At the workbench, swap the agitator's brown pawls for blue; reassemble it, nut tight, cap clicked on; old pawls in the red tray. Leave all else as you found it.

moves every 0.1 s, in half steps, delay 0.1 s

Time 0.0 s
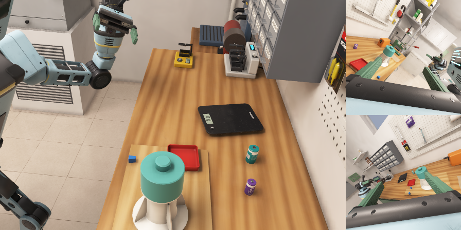C537 R413586356591506540536532412110e338628277 L462596472522507403411460477110e428666529

hold
B501498502
B505492507
B509484513
B513477519
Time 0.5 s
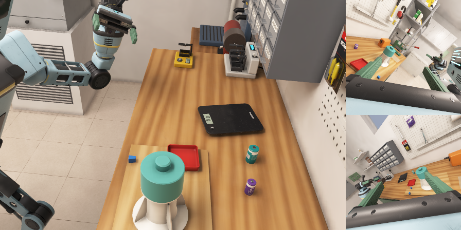C537 R414586356591506541537532413110e339628276 L461596473523507403411460477110e428666529

B516472524
B518470526
B519469527
B518471526
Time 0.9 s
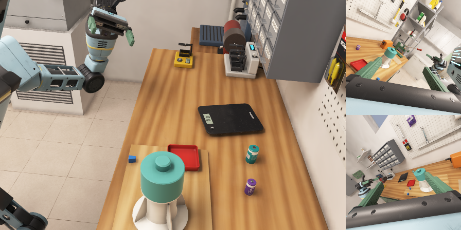C537 R422586346588506548544532416110e351628263 L460596467530507405414460470110e422667522

B515475522
B512480517
B508487512
B503494505
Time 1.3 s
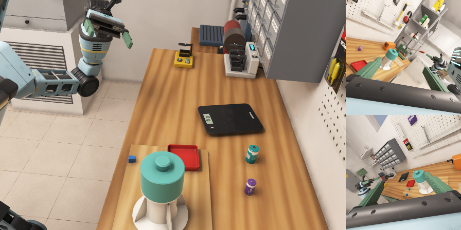C537 R429586340584506553549532419110e365628252 L459596462536507407416460464110e418667515

hold
hold
hold
hold
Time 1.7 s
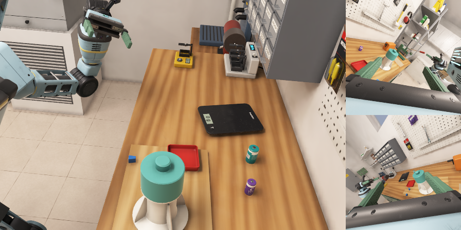C537 R429586340584506554549532419110e366628250 L459596463536507407416460464110e417666514

hold
hold
hold
R522506510498504500500 L507502481504500499495
R547512522496510501500 L515506457508500499486
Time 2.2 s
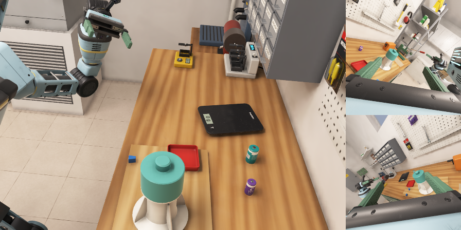C537 R429586340584506554549532419110e366628250 L459596462536507407416460464110e417666514

R568522539494514501500 L523510433512500498500
R580530549492516501500 L528510418516500497491
R579536559490518502500 L529512412518498497500e528460497
R574542564490520504500 L531514407520498497491e537456490
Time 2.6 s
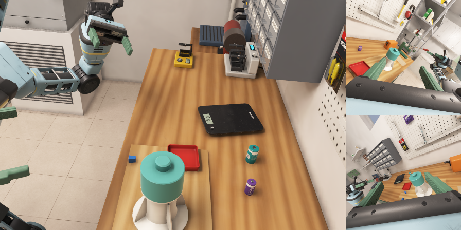C537 R443590347589509545541528413110e385627258 L464597449537515408415465461087e420661514

R569548567490520504500 L533514407524498496500e545452480
R561556569490520502500 L533514409526498496490e555452466
R552564568492520501500 L533516407526496496500
R544570567492518503500 L535520407526496498494
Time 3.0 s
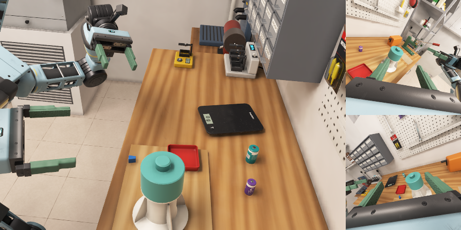C537 R458601362594514531527523406110e405625275 L471600429539530413415474454068e430651510

R538576566490520504500 L535520409526496498500
R533582561489520504500 L535522411526494499500
R526588554489522504500 L538526412524494500500
R520594545489522504500 L538530412524494500500
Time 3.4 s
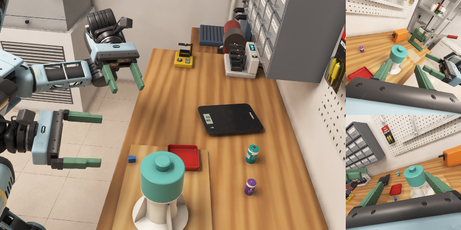C537 R467617376597518515512516402110e418628294 L479605409542546422417485447062e443642496

R520600533487524506500 L540536416524492500500
R521602517487526508500 L541538420522492500500
R527596489487526508500 L542544426520494501500
R533582466487524506500 L540546436516494501500
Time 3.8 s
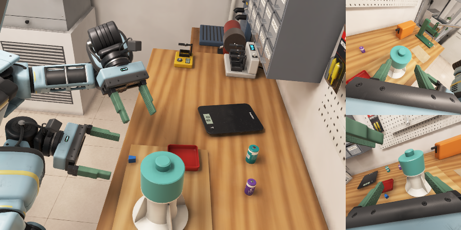C537 R471636383597522498496508400110e424635310 L486612393545558432419494441062e451637479

R537554465491516506500 L532540452510496500500
R537526477496508503500 L521530468
R522510488 L509518484502500500500
hold
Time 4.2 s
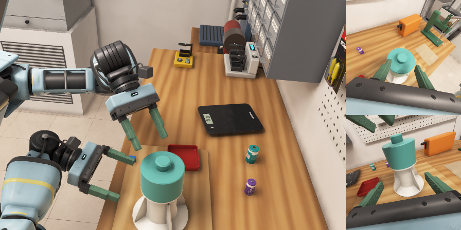C537 R479651378595526481481500402110e424640311 L494620380547565440421500439062e453636469

hold
hold
R518502497 L507506495
R537506492 L514512487
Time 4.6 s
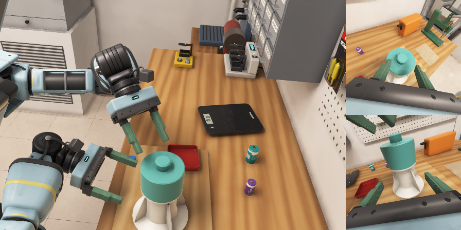C537 R480652377595526481480500402110e424640311 L495622379547565440421500438062e454637468

R551510487 L517518483
R553510487 L517520481
R553512489 L515516483
R549512489 L512512488
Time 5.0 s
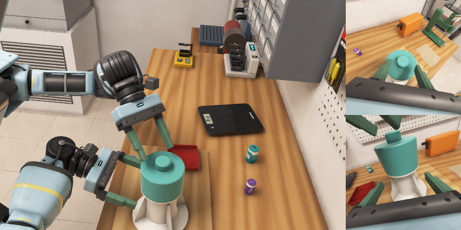C537 R490653374595526481480500402110e423641310 L498625376547565440421500439062e454638466

R543512492 L508512490
R535510494 L508512490
R528508495 L507510491
R524506496 L507508493
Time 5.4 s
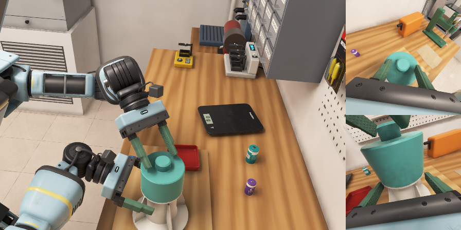C537 R500656373595526481480500402110e423642310 L501628373547565440421500439062e454639464

R514504498 L503504495
hold
hold
R498500500500500500460 L500500500500500500460
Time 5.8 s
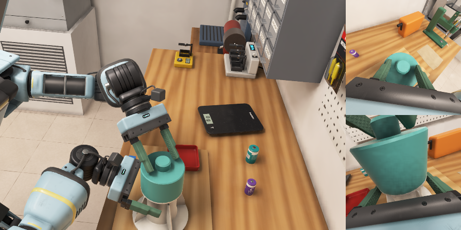C537 R503657372595526481480500402110e424642311 L501629372547565440421500438062e454639463

R500500500500500500460 L500500500500500500460
R500500500500500500460 L500500500500500500460
R500500500500500500460 L500500500500500500462
R500500500500498500460
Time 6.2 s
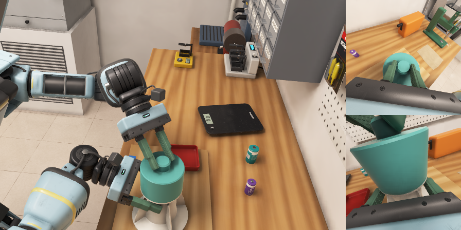C537 R503657372595526481480500402080e423642311 L502629372547565440421500438035e454639463

R500500500500498500490
R500500500500500500490
R500500500500500500490
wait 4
R498502502 L500494500
R498504502 L500486500
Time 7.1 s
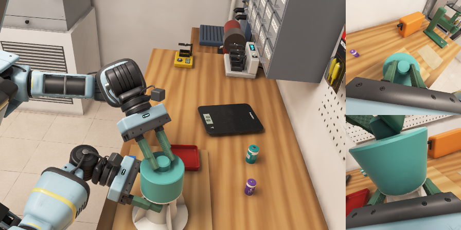C537 R503657372595526480480500402080e424642311 L502629372547565440421500438034e454639463

R498506502 L500480500
L500472500
R498506500498498500500 L498464500
L496456501
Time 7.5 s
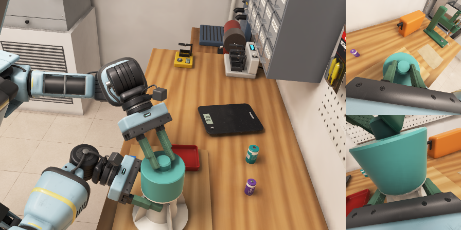C537 R503657372595526481480501402080e424642311 L502627372546566441421500438035e454638462

R498506500 L500460500
L502446500
L500442500
L500450500
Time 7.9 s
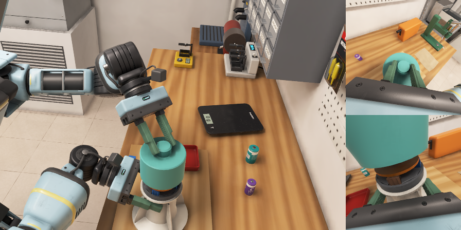C537 R503657372595526481480500402079e423642310 L501615372547565440421500439034e455631460

L502472502
L502492502
hold
L500500500
L501500504
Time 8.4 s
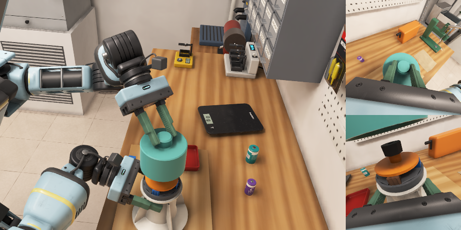C537 R503657372595526481480500402079e423642310 L501610372547565440421500439034e455627458

L502498524500494500500
L503498552500488500500
L504498581500482500500
L507500600500476500500
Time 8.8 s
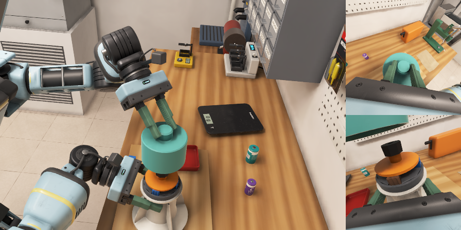C537 R503657372595526481480500402079e423642310 L502610378549565442424500435034e455627462

L507504610500472500500
L507510612500468500500
L507518612500466500500
L507522610500464502500
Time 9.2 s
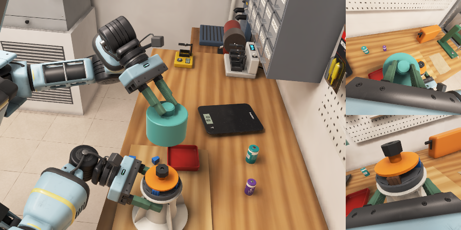C537 R503657372595526481480500402079e423642310 L503611404562564456442500419034e451630478

L507526610500464502500
L507528608502464500500
L506534606502462500500
L504538603500462502500
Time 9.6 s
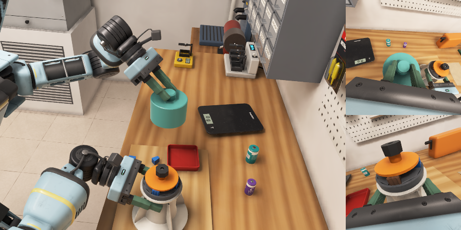C537 R503657372595526481480500402079e423642310 L504617428572565474466500406034e445633494

L503544601500462502500
L503550601500462500500
L503556599500464500500
L503560597500464500500
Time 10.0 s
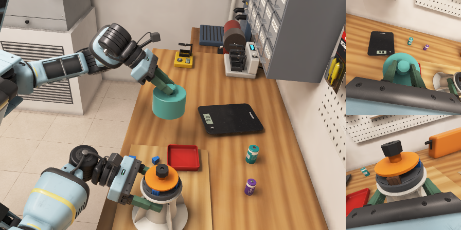C537 R503657372595526481480500402079e423642310 L505628451576565496495500400034e436638506

L502566593500466500500
L501572585500466500500
L499580575502468502500
L499584563502472502500
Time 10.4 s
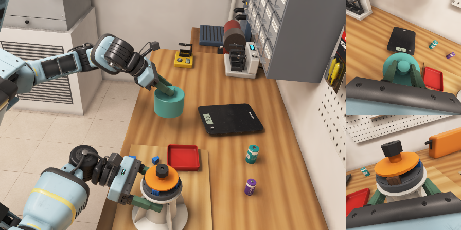C537 R503657372595526481480500402079e423642310 L505643471574565516521500402034e425642517

L500578545500478500500
L500566524500484500500
L500548510
L500534502500498500528
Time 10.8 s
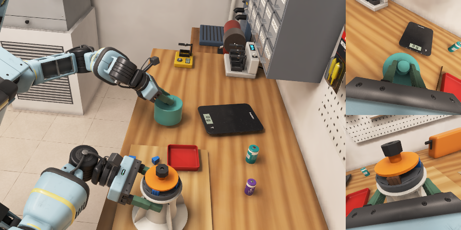C537 R503657372595526481480500402079e423642310 L505659479571565527535501406034e419645521

L500518500
hold
hold
hold
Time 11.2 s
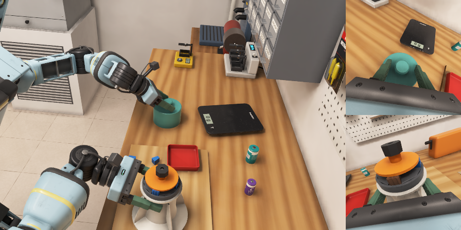C537 R503657372595525481480500402079e423642310 L505662479571565527536500407062e418646521

hold
R498506502 L498500500
R494506503 L494500503 B503499500
R487506508 L489500508 B506498500
R484506511 L488502510 B508497500
R482506513 L482502513 B510496500
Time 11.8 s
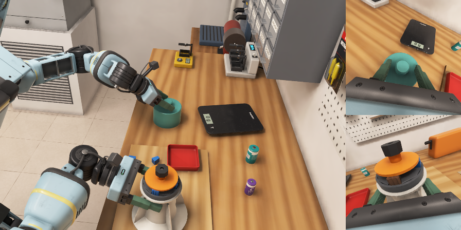C537 R503657372595525481480500402079e425642310 L505662479571565527536500407062e418645521

R478506516 L478500516 B512495500
R477506518 L478500516 B513495500
R477506518 L478502516 B513495500
R476506516e501498508 L478502516 B513495500
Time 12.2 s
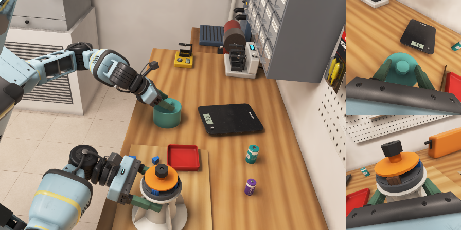C537 R503657372595525481480501402079e429643309 L505662479571565527536500407062e417642522

R480506516e501496508 L480500514 B511495500
R484506513 L484500511 B509496500
R488506510 L487500508 B507497500
R493506505 L493500505 B505498500
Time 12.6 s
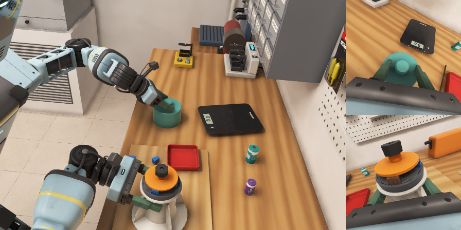C537 R503657372595525481480501402079e434642307 L505662479571565527536500407062e416638522

R496506503
L500500502
hold
hold
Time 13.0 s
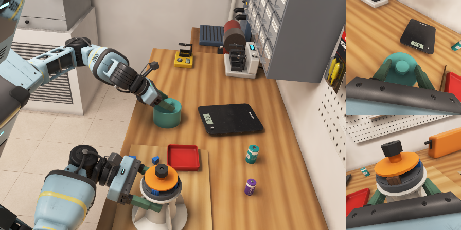C537 R503657372595525481480501402079e435642307 L505662479571565527536500407062e416637522

hold
R500500500500500500500 L484486493502502502500
L466468481505506505496
L461450462519520515500
L463442441533538527500
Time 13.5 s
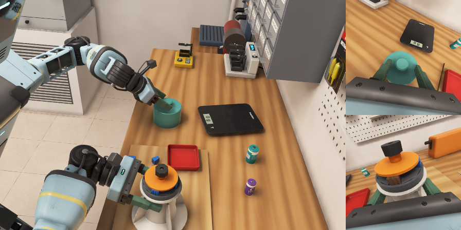C537 R503657372595525481480501402079e435642307 L502659477571565527533503406058e416636522

L473442424542550533500
L482446418545556537495
L491456422540554534500e590492434
L496464432533550529500e564458448
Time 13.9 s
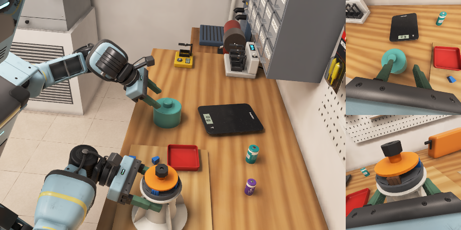C537 R503657372595525481480501402079e435642307 L495646462563574524496534406053e432640512

L497468438531548527497e544436464
L498466431532556531500e541424458
L499464423534566535500e544424448
Re500498498 L500462419534572535500e540430440
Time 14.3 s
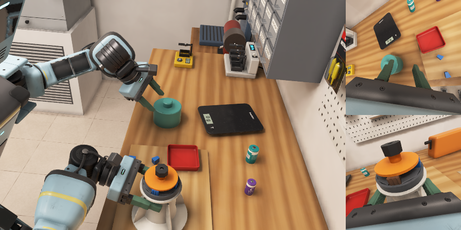C537 R503657372595525481480501402079e435643307 L494639447554582520452549428050e444628502

L502464418532574535495e532426440
L502466420528576534500e519418444
L504468420526578532500e510414441
L504470420524578530500e509424435
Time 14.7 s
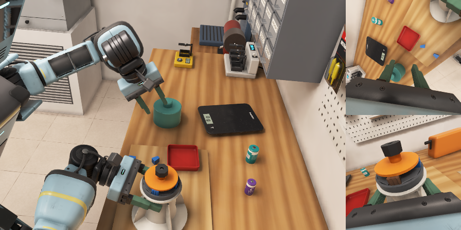C537 R503657372595525481480501402079e435642307 L495631429540590515412543479045e451611489

L506470418519580529500e510434427
L508470415515580528500e515454420
L507472413513582528500e519474413
L509474409511584527500e520484405
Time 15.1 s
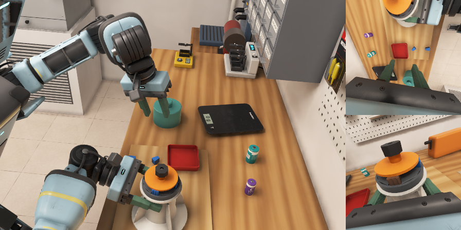C537 R503657372595525481480501402079e435642307 L496624411526596510410520540045e454597473

L510478405508584525500e511478399
L511482401506584523500e505482389
L513490398501582520500e504496384
L514512404499574518500
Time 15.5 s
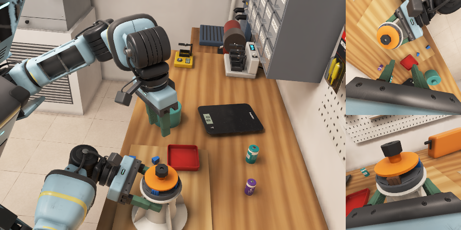C537 R503657372595525480480501402079e435642307 L498619390511599505450501587045e457593450

L513530421496562515500
L508542454497540509500
L504540485498520502500
L500524500498508500500
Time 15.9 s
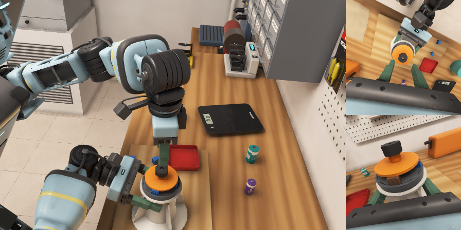C537 R503657372595525481480501402079e435642307 L500624373501600501493499600045e457597431

hold
L500500500
hold
L500504502
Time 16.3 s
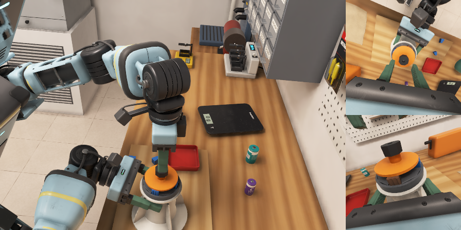C537 R503657372595525481480501402079e435642307 L500627373501600500497500600045e458599432

L500518502500496500500
L498530500500494500500
L498532500500496500500
L498528500500498500500
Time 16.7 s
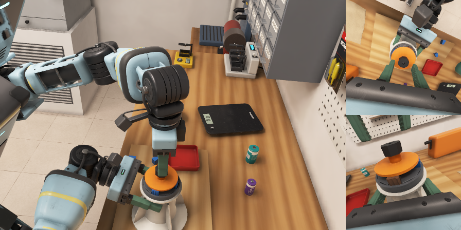C537 R503657372595525481480501402079e435642307 L500632373501600500494500600045e459600434

L500524500500498500500
L500520500
L500512500
hold
